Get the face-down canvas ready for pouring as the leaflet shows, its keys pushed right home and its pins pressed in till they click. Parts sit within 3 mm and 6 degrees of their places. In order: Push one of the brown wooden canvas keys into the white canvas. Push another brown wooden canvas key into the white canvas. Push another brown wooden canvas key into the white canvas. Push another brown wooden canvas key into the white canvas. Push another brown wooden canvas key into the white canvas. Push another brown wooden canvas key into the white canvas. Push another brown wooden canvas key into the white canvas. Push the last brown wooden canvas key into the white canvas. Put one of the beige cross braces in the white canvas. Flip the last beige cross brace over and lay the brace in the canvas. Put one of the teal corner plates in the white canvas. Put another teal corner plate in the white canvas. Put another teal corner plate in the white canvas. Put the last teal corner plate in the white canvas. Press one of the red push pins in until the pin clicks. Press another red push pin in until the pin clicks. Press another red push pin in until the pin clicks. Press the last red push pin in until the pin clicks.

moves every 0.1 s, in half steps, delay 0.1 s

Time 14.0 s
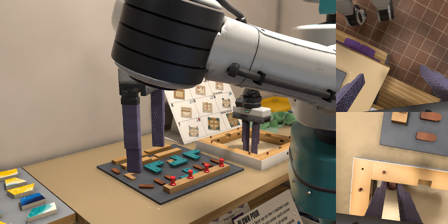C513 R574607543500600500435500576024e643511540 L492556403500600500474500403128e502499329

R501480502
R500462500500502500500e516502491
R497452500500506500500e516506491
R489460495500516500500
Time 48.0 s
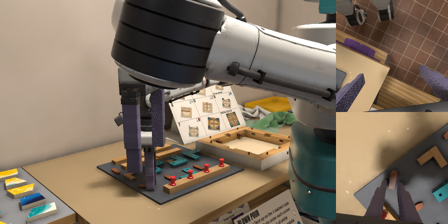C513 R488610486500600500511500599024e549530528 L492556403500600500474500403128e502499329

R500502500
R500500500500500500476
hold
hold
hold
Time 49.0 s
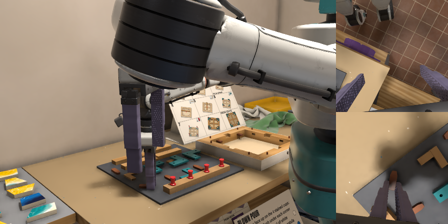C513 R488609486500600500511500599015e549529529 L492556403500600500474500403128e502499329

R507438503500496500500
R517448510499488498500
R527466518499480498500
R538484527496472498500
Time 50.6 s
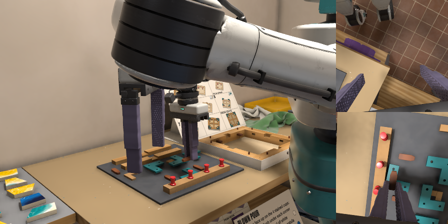C513 R522596508505600494431508572015e585523550 L492556403500600500474500403128e502499329

R549498531494464499500
R549500531496464498500
R549500531497464500500
R549500531496464501500
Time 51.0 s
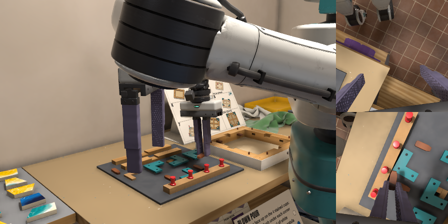C513 R532596515507599492414510550015e597522552 L492556403500600500474500403128e502499329

R550500533494464502500
R549500531494464499500
R547500533494464499500
R547500533496464501500
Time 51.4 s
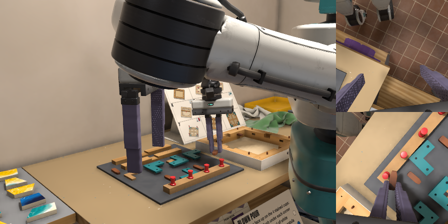C513 R543596522509599490404511524015e610520552 L492556403500600500474500403128e502499329

R549500531494464502500
R549500531494464502500
R549500531494466502500
R549500531494466502500
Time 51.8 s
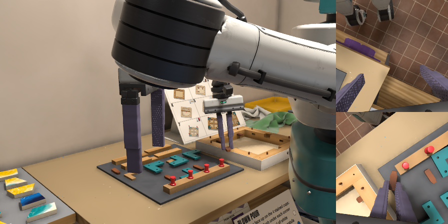C513 R554596529510599488400510497015e622518550 L492556403500600500474500403128e502499329

R549500531494464502500
R549500531494464502500e542496487
R549500531494464502500e541498486
R549500531494464502500e538498485
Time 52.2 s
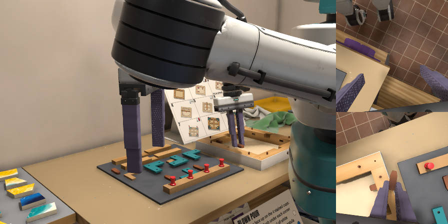C513 R564596536511598486405507471015e632517546 L492556403500600500474500403128e502499329

R549500531494464502500
R547500533494464502500
R546502531494466502500
R541512527494472502500
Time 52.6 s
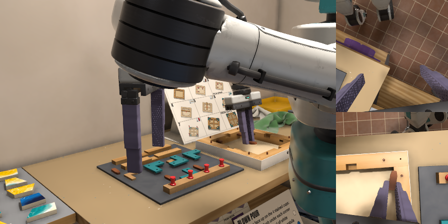C513 R575596543513598484416503446015e639516543 L492556403500600500474500403128e502499329

R532522521496478501500
R518524512498486501500
R508522504
R501512502500498500500
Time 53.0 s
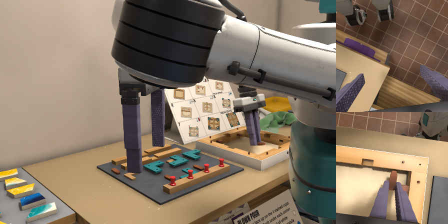C513 R581601547515597483424500435015e641515542 L492556403500600500474500403128e502499329

R500504500
hold
hold
R500514497
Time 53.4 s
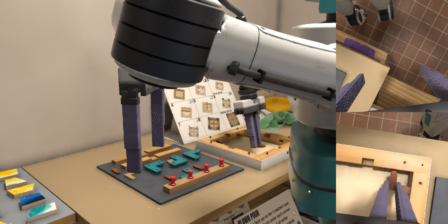C513 R581602547515597483425500434015e641515542 L492556403500600500474500403128e502499329

R500526497
R500532497501502502500
R500528497
R504518495
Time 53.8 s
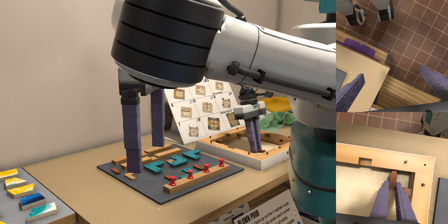C513 R581608546514598483424500435015e640515543 L492556403500600500474500403128e502499329

R507508495
R505504497
R502504496500500500508
R503502498505500504500
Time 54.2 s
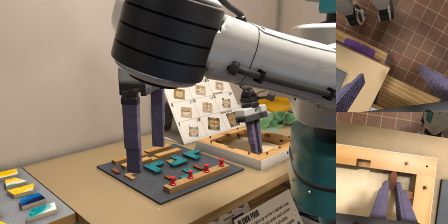C513 R582609546514598484424500435015e640515542 L492556403500600500474500403128e502499329

R502498499510500510500e527500483
R502496499516500516500
R502494496520500518500
R505494494518500515500
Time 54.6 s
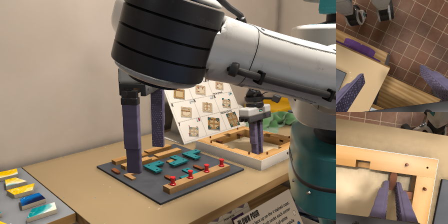C513 R582608546504600495424500435015e648513537 L492556403500600500474500403128e502499329

R509494489510500510500
R512496486
R512498486
R509500489
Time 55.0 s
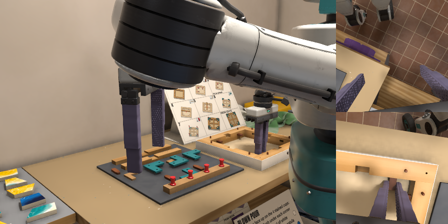C513 R584607543499600500424499435015e654511533 L492556403500600500474500403128e502499329

R507500490
hold
hold
hold
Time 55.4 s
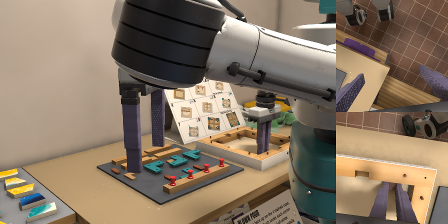C513 R585607542499600500424499435015e654511532 L492556403500600500474500403128e502499329

R500500500500500500514
R500500500500500500509
hold
hold
R498496501
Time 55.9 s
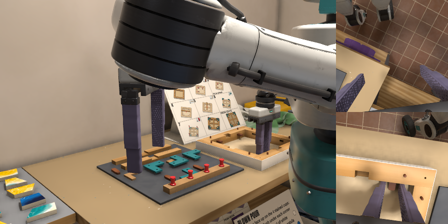C513 R585607542499600500424499435029e654511532 L492556403500600500474500403128e502499329

R498488501
R496472501e504506495
R489456498e508510494
R471454491e490510510
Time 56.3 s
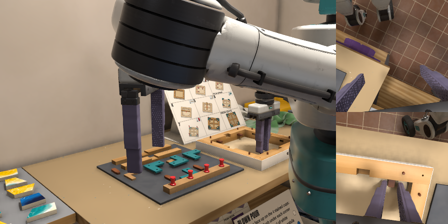C513 R584601542499600500424499434024e656512531 L492556403500600500474500403128e502499329

R447466481500502500500
R428484470
R412494462
R405500459
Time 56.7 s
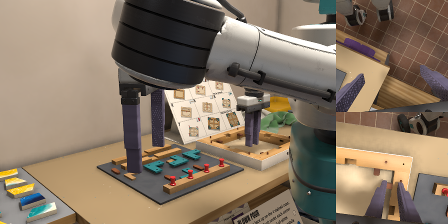C513 R569596536499600500424500435024e643515541 L492556403500600500474500403128e502499329

R404500460500502500500
R405500459
R405500459
R405500459
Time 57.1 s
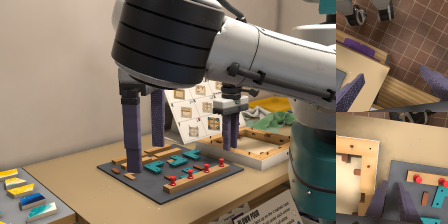C513 R548596527500600500423500436024e619519550 L492556403500600500474500403128e502499329

R405502459
R416508464500502500500e399510505
R434522473
R457530484
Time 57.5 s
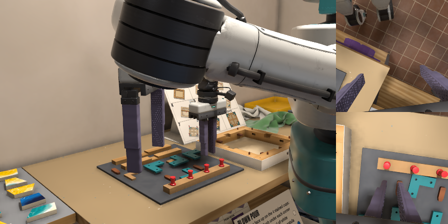C513 R530599519501600500423501437024e597522552 L492556403500600500474500403128e502499329

R483532493
R496522498
hold
hold
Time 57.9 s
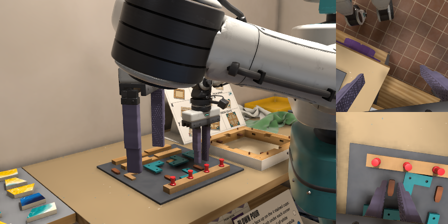C513 R528603518500600500423500437024e594524551 L492556403500600500474500403128e502499329

hold
R498508501
R500516500
R500526500501498502500
R500530500
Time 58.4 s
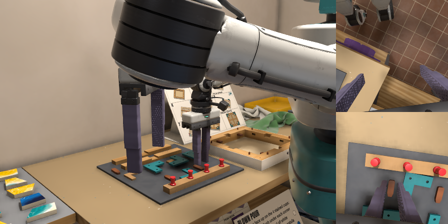C513 R528606518500600500423500436024e594525551 L492556403500600500474500403128e502499329

R500524500
R500516500
hold
hold
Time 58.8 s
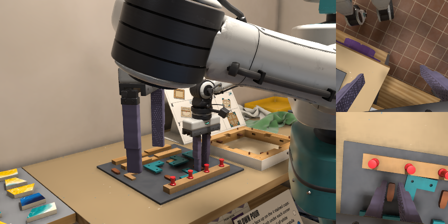C513 R528611518499600500423500436024e593526551 L492556403500600500474500403128e502499329

R500500500500500500476
hold
hold
hold
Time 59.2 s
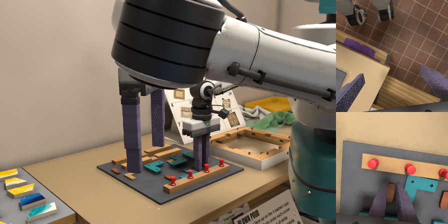C513 R528611518499600500423500436015e593526551 L492556403500600500474500403128e502499329

hold
hold
R500486500
R501472502
R502452503
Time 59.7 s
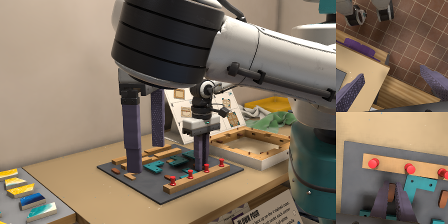C513 R528608518499600501423500436015e594525551 L492556403500600500474500403128e502499329

R505440507499504498500
R514448520500512497500
R527466535502520496500
R537482550503528498500
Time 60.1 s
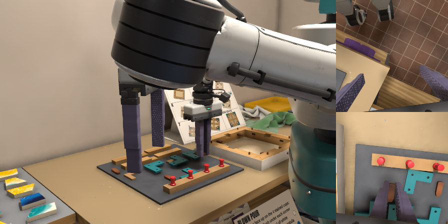C513 R531597522501600501418501443015e599522552 L492556403500600500474500403128e502499329

R544494559503534498500
R545500561505536497500
R544502562505536497500
R545500564505536497500
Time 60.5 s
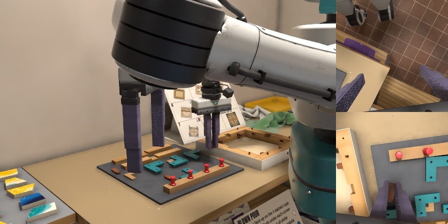C513 R541596535503600503406504466015e611520551 L492556403500600500474500403128e502499329

R547500563505536497500
R545500561507536495500
R544500562508534497500
R545500564506534498500
